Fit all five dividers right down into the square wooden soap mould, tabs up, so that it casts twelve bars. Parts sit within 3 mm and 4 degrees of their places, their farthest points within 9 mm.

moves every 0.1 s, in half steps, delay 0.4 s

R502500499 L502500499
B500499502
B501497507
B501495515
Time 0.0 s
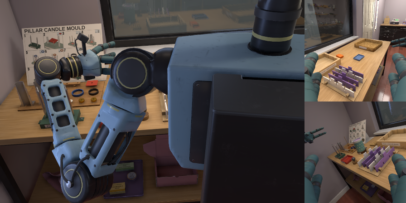C534 R594606423417507556554540574112t519434631i519566631m481566631r481434631e623626322 L472585435583507555555503416112t519566631i519434631m481434631r481566631e458621349

R502500499 L502498499 B502492522
B502490530
B503487537
B504485544
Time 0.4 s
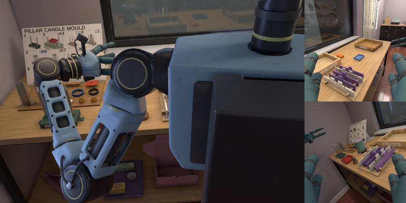C534 R593606424417507555553540575112t519434631i519566631m481566631r481434631e624626322 L471585434583507556556502417112t519566631i519434631m481434631r481566631e458621348

B505482550
B505480556
B505478562
B506476568
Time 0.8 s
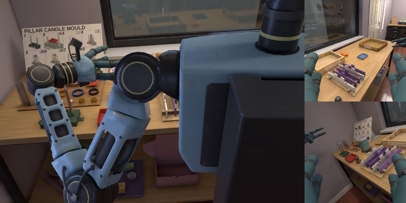C534 R590606428412507547546540580112t519434631i519566631m481566631r481434631e629626329 L468585427577507563563502423112t519566631i519434631m481434631r481566631e462621341

B507475572
B507473576
B508472580
B508471583
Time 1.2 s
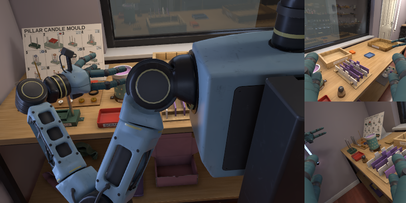C534 R584606435405507532532540586112t519434631i519566631m481566631r481434631e638626343 L463585414566507575575502434112t519566631i519434631m481434631r481566631e471621329

B509470585
B508470587
B509469588
B509469588
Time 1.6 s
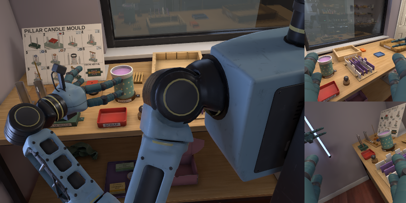C534 R574606443401507510512540591112t519434631i519566631m481566631r481434631e647626365 L461585395547507588588503453112t519566631i519434631m481434631r481566631e487621314

B509469588
B508470587
B508470586
B508471583
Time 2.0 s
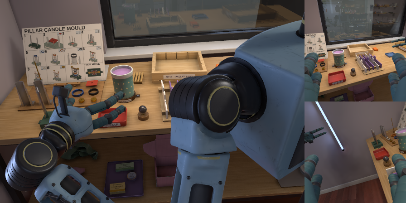C534 R560606449401507485489540591112t519434631i519566631m481566631r481434631e651626391 L463585374524507597597503476112t519566631i519434631m481434631r481566631e508621302

B508472580
B508473577
B507475573
B506476568
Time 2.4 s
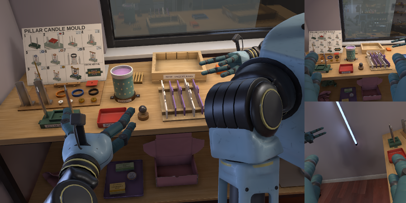C534 R546606451408507461467540585112t519434631i519566631m481566631r481434631e648626417 L470585355499507600600503501112t519566631i519434631m481434631r481566631e532621296

B506478562
B505480557
B505482551
B504484545
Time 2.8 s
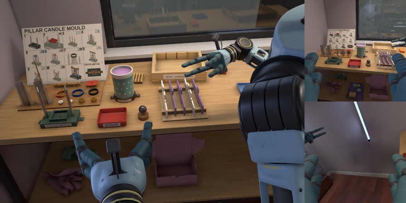C534 R533607450419507442449540576112t519434631i519566631m481566631r481434631e640626440 L480584340477507597597503523112t519566631i519434631m481434631r481566631e554621296

B503487538
B502490531
B502492523
B501494516
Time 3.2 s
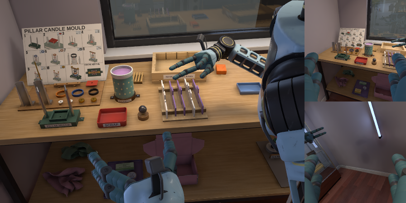C534 R524606447429507430437540567112t519434631i519566631m481566631r481434631e631626455 L490585330462507592592503538112t519566631i519434631m481434631r481566631e570621299

B501497508
hold
hold
hold
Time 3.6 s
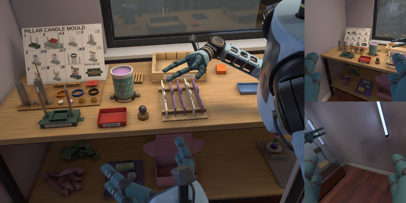C534 R520606445435507424432540562112t519434631i519566631m481566631r481434631e624626463 L495585325454507589589503546112t519566631i519434631m481434631r481566631e579621301

hold
hold
R497506514t500507500i500493500m500493500r500507500
R494512523t500512500i500488500m500488500r500512500
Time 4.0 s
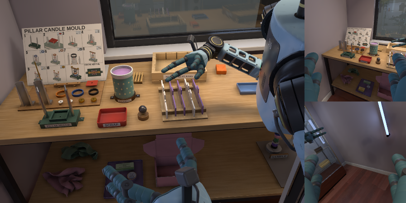C534 R519607445436507423431540561112t519434631i519566631m481566631r481434631e623626464 L495585325454507588589502546112t519566631i519434631m481434631r481566631e580621302

R494512523t500511500i500489500m500489500r500511500
Rt500511499i500489499m500489499r500511499
Rt500511500i500489500m500489500r500511500
Rt500511500i500489500m500489500r500511500
Rt500512500i500488500m500488500r500512500
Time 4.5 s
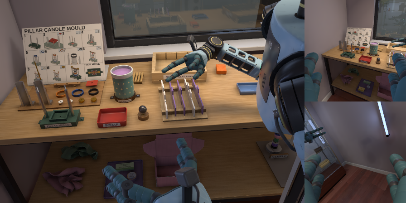C534 R519607446436507423431540561103t519441632i519560632m481560632r481440632e623626465 L495585325454507588589503546112t519566631i519434631m481434631r481566631e580621302

Rt500512500i500489500m500489500r500511500
Rt500512500i500489500m500489500r500511500
R495502503500502500500t500512500i500488500m500488500r500512500
R483506507503508501500t500512500i500488500m500488500r500512500
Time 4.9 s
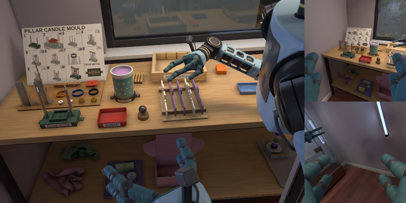C534 R518608448436507423431540561076t519455631i519547631m481547631r481453631e622626465 L495585325454507588589502546112t519566631i519434631m481434631r481566631e580621302

R464514514508514502500t500512500i500488500m500488500r500512500
R443522523515524504500t500511500i500487500m500487500r500513500e482504512
R423530532521532506500t500506500i500488500m500488500r500512500e476504518
R406534543528540510500t500504500i500494500m500494500r500506500e471504522
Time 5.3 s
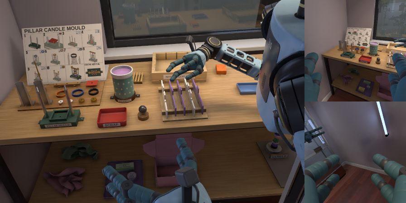C534 R518608448436507424432540561048t519470631i519534631m481534631r481466631e622626465 L495585325454507588589502546112t519566631i519434631m481434631r481566631e580621302

R391534553536548514500t500502499i500497499m500497499r500503499e462504523
R381528563546554522500t500506498i500493497m500493497r500507497e456504524
R376516570557558532500t500501500i500498500m500498500r500502500e451504528
R377496572568560544500e446502531
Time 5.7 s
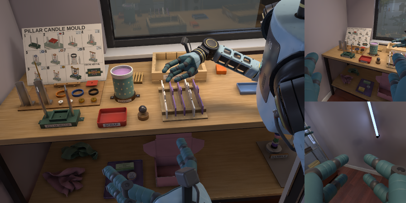C534 R510611451428511431438534570020t519483631i519519632m481519632r481481632e619627467 L495585325454507588589502546112t519566631i519434631m481434631r481566631e580621302

R385468562578558556500e441500534
R397438544588552571500e438496537
R418406511597542584500t500499500e433492537
R443382466607528599500e431488537
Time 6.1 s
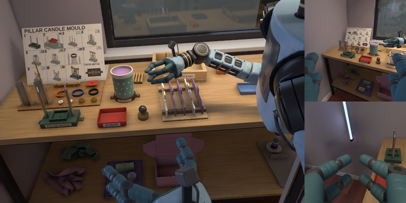C534 R491617461412515456457511590010t519487630i519513630m481513630r481487630e612628471 L495585325454507588589503546112t519566631i519434631m481434631r481566631e580621302

R480370408616510613500e430482539
R521376344622488623500e428476543
R570400290630466630500e427468549
R614438256637444630500e424458555
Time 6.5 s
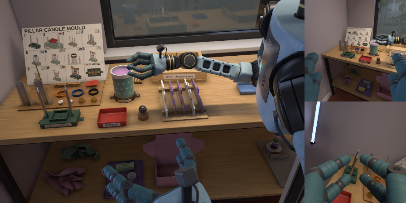C534 R473609470401495487490460591013t519485631i519515631m481515631r481485631e602627477 L495585325454507588589502546112t519566631i519434631m481434631r481566631e580621302

R649484252645430627500e423448561
R669542277650422621500e424438563
R672606328652418613500e426430562
R657662396655418603500e432422560
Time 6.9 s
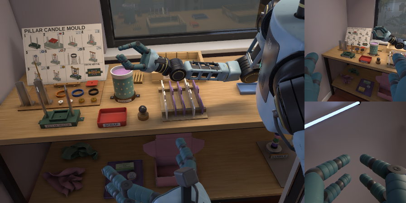C534 R472588451420449468532419549014t519485631i519515631m481515631r481485631e591624483 L495585325454508588589502546112t519566631i519434631m481434631r481566631e580621302

R626700473656420591500e438418555
R590712548659426579500e445416551
R550702618659434565500e453418545
R516674672656444555500e462420540
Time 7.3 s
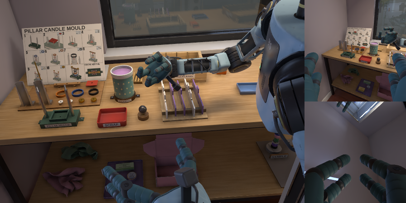C534 R498590412479464409576435508014t519485631i519515631m481515631r481485631e580616492 L495585325454507588589502546112t519566631i519434631m481434631r481566631e580621302

R488634710651456546500e468424535
R470586729644466539500e475428531
R460542733633476534500
R458502722623486529500
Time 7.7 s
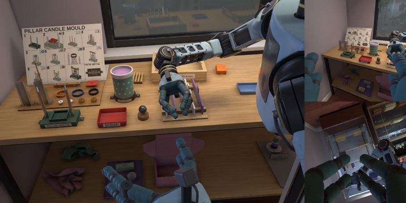C534 R516624412517545412596473504014t519485631i519515631m481515631r481485631e572604500 L495585325454507588589502546112t519566631i519434631m481434631r481566631e580621302

R461472701608492525500
R468452675595498521500
R474444645580502519500
R483444615565504514500
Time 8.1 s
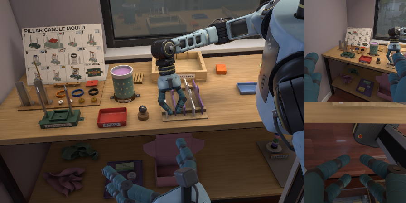C534 R513643448512596474599490511014t519485631i519515631m481515631r481485631e568593506 L495585325454507588589502546112t519566631i519434631m481434631r481566631e580621302

R489452584549504513500
R494464557534502508500
R499480532
R500490514
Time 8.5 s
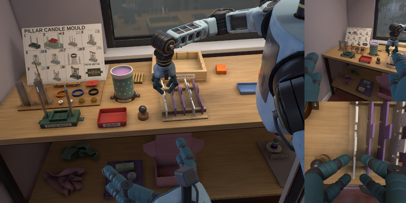C534 R506638478501596528599496510014t519485631i519515631m481515631r481485631e567585509 L495585325454507588589502546112t519566631i519434631m481434631r481566631e580621302

hold
hold
hold
hold
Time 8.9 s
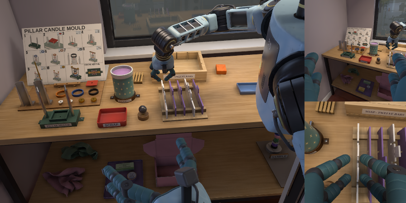C534 R504632490496588548600500508014t519485631i519515631m481515631r481485631e568582510 L495585325454507588589502546112t519566631i519434631m481434631r481566631e580621302

hold
R504498499
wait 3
R505512504500502500500
R507526510
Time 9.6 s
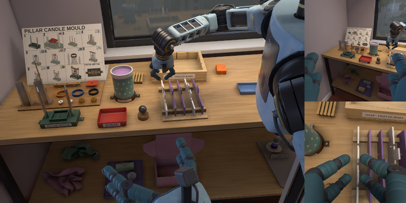C534 R504631491496587549600500508014t519485631i519515631m481515631r481485631e568582510 L495585325454507588589502546112t519566631i519434631m481434631r481566631e580621302

R509546518502504499500
R511562519503504501500
R509576518501504502500
R508584512
R506582506
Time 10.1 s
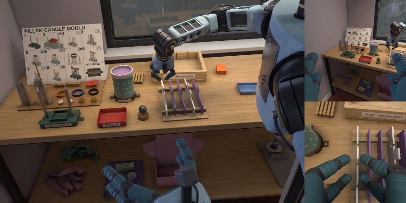C534 R505633491496587550600500508014t519485631i519515631m481515631r481485631e568582510 L495585325454507588589502546112t519566631i519434631m481434631r481566631e580621302

R504574502
R503558501500500500500
R503542501
R503524501
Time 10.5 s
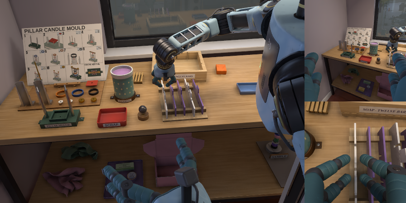C534 R506644494497586550600500506014t519485631i519515631m481515631r481485631e570586510 L495585325454508588589502546112t519566631i519434631m481434631r481566631e580621302

hold
hold
R502500499
hold
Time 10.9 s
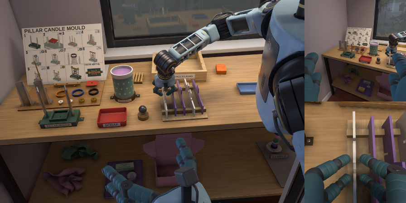C534 R506654494498586550600500505014t519485631i519515631m481515631r481485631e570589508 L495585325454508588589502546112t519566631i519434631m481434631r481566631e580621302

hold
Rt500505500i500494500m500494500r500506500
hold
Rt500505500i500494500m500494500r500506500
Rt500505500i500494500m500494500r500506500
Rt500505500i500494500m500494500r500501500
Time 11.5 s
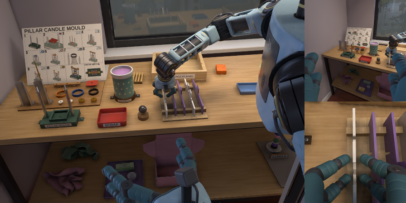C534 R506656494497586550600500505014t519485631i519515631m481515631r481485631e569590508 L495585325454507588589502546112t519566631i519434631m481434631r481566631e580621302

Rt500506497i500489495m500489495r500511495
Rt500517490i500473483m500473483r500527483
Rt500526482i500462468m500462468r500540468
Rt500528481i500461466m500461466r500541465
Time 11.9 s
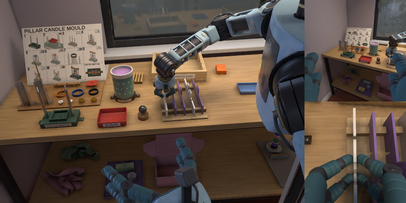C534 R506656494497586550600500505003t519490631i519509632m481509632r481490632e569590508 L495585325454507588589502546112t519566631i519434631m481434631r481566631e580621302

Rt500527482r500540466
hold
hold
R503480501
R503458501
